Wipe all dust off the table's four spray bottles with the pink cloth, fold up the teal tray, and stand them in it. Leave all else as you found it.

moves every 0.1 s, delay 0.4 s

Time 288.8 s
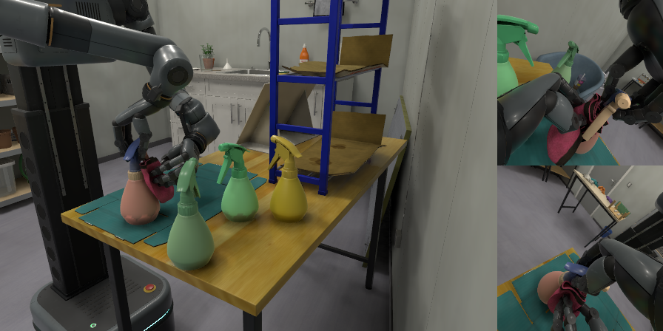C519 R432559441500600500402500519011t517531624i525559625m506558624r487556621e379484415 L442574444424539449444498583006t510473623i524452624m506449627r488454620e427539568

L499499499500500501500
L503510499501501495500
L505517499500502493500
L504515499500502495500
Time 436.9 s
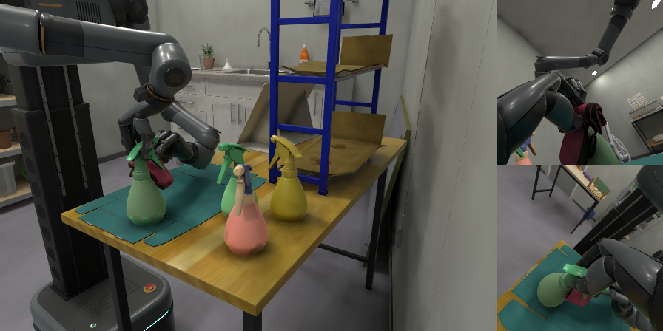C519 R435559440500600500413501548011t516529623i524556625m506556625r487554621e375489415 L434567459456521413502598522007t512473623i524451625m506448627r487453620e413543569

hold
hold
hold
hold
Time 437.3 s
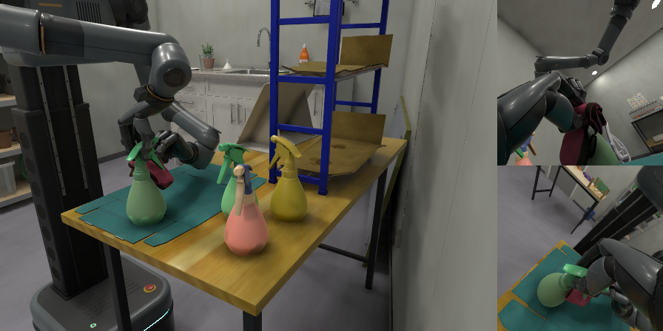C519 R435559440500600500413501548011t516529623i524556625m506556625r487554621e375489415 L434567459456521413502598522007t512473623i524451625m506448627r487453620e413543569

hold
Ri498475487m500492496r500496498
L503501498
L513501492
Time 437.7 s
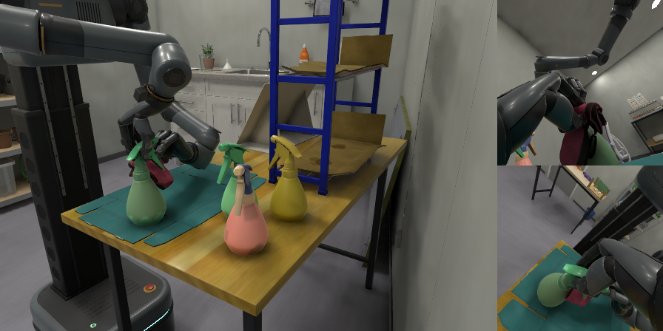C519 R435559440500600500413501548011t516529623i524556625m506556625r487554621e375489415 L434567459456521413502598522007t512473623i524451625m506448627r487453620e413543569

L524501486
L529500483
L524500486
Rt503536485m500495498r500498499 L503500496t506478494i499513494m500511494
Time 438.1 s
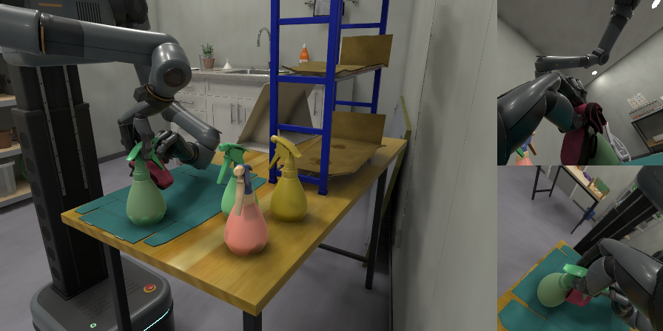C519 R435559440500600499413501548011t516529623i524556625m506556625r487554621e375489415 L436567458456521413502598522007t512473623i524451625m506448627r487453620e415543567

L483500507t505475492i499515493m500512493r500501500
Rt500536485m500497499 L471500512t506471490i499517492m500513493
L475499511t506473491
L497500501t505481495i499512495m500510495
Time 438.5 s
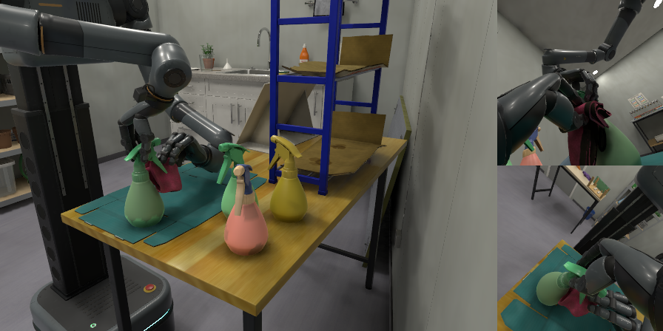C519 R435559439500600499413501549010t521528624i524557625m506553624r487550619e375489415 L444567454455521413502597522007t513473623i524451625m506448627r487453620e421542561

Rt502536485m500494497r500497499 L519501490t505483495
L529501484t505480495
L524501486t505482495i499512495
L503500496t505480495i499513495
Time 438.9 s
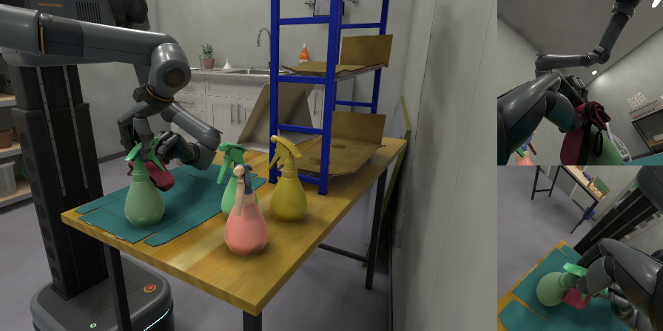C519 R435559440500600499413501549011t518529624i524557625m506555625r487552620e375489415 L435567458456521413502597522006t513472623i524451625m506448627r487453620e413543567

L483499506t504476493i499515494m500511494r500501500
L472498512t504472491i499516493m500511494
L474497511t505468489i499517492m500512493r500502499
Rt504535485i498476488r501492496 L494499501t506465486i498519490r500502499
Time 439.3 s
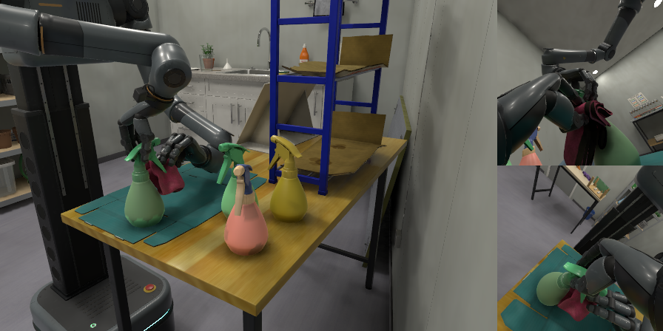C519 R435559439500600499413501549011t519528624i524557625m506554624r487550619e375489415 L443567454456521413502597523007t515474624i524451624m506449627r487454620e420542560

L516502491t506462484i498521489m500513492r500503499
L528501485r500502499
L525501486t505470490i499517492m500512494r500501500
Rm500496499r500498499 L504500496t505469489i499518491r500499500
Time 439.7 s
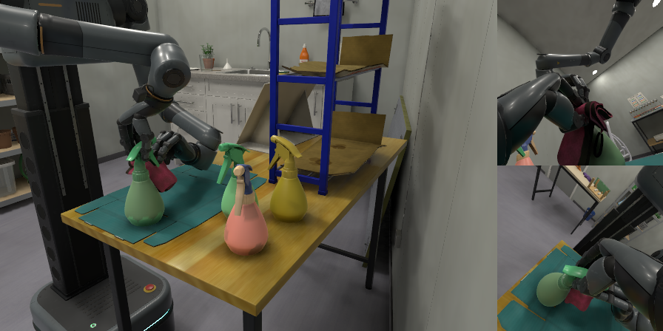C519 R434559440500600500412500548011t514529623i524555625m506556625r487557621e375489415 L436567457456521413502597522007t514474624i524452624m506450626r488455619e413544565

Rm500499499r500502502 L483500507t505466487i498520490m500513493
L472500513t506463485i498522489m500514492r500501500
Rm500496498r500499500 L473500513t506466487i498520490m500513493r500501500
Rr501494497 L484500508t505473491i499515493m500510494r500499500
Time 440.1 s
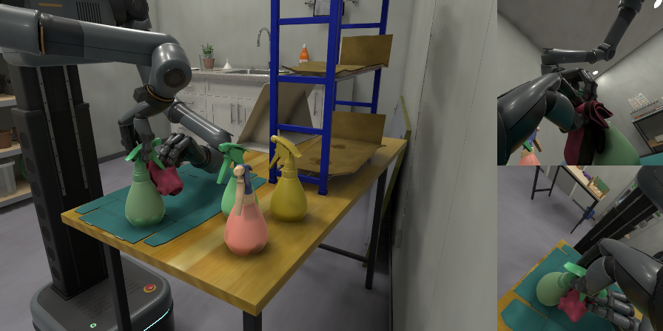C519 R435559439500600499413501550011t520527624i524557625m506553624r487548617e375489415 L443567453455521413502598522007t515473623i524451624m506450626r488457619e419542559

Rt506535486i498477489m500492497r501489495 Lt505474492
Lt505471490i499517492m500511494r500499500
L497500500t506467488i498519491m500512494
Lt506464486i498521490m500513493r500501500
